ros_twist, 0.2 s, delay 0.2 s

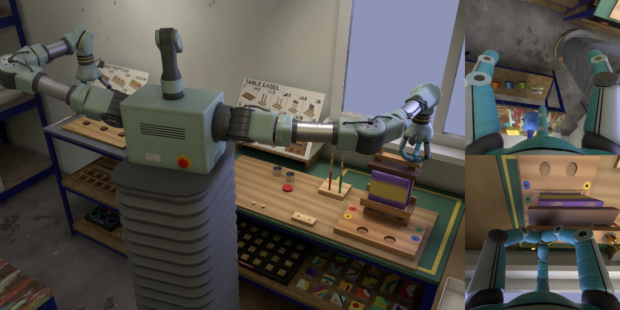R 325 -735 314, 0 0 -100, 69 72 0, 9, tips 0 -11 132, 9 2 132, -14 9 132. L 243 459 441, 0 0 -100, 48 -88 0, 142, tips 0 82 147, 71 -41 147, -71 -41 147. Base. Camera -1136 -600 1131, 81 29 -50, 32 -95 -3

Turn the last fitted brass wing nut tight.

right_twist: {linear: {x: 0.000, y: 0.003, z: -0.005}, angular: {x: -0.02, y: -0.03, z: -2.01}}
right_gripper: {position: 0.000}
right_thumb: {thumb_x: 0.000, thumb_y: 0.000, thumb_z: 0.000}
right_index: {index_x: 0.000, index_y: 0.000, index_z: 0.000}
right_middle: {middle_x: 0.000, middle_y: 0.000, middle_z: 0.000}
left_twist: {linear: {x: 0.000, y: 0.000, z: 0.000}, angular: {x: 0.00, y: 0.00, z: 0.00}}
left_gripper: {position: 0.142}
left_thumb: {thumb_x: 0.000, thumb_y: 0.000, thumb_z: 0.000}
left_index: {index_x: 0.000, index_y: 0.000, index_z: 0.000}
left_middle: {middle_x: 0.000, middle_y: 0.000, middle_z: 0.000}
cmd_vel: {linear: {x: 0.000, y: 0.000}, angular: {z: 0.00}}
